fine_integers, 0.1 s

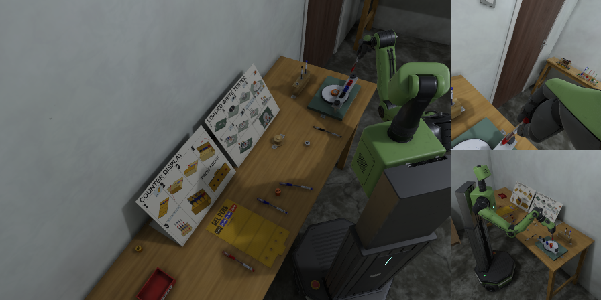R 678 -220 272, 18 15 -97, 90 -42 10, 0, tips 15 39 125, 24 57 126, 6 50 125, -10 41 61. Base. Camera -455 528 1294, 60 -2 -80, -19 -98 -11
67845,-21954,27193,-25995,-16741,-3645,0,1520,3936,12466,2383,5718,12579,627,4953,12474,-979,4116,6085,0,0,0

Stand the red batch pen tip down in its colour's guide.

66479,-23071,26303,-26539,-15110,-4378,44,1611,4389,12290,2303,5325,12432,620,4951,12389,-977,4119,6109,0,0,1
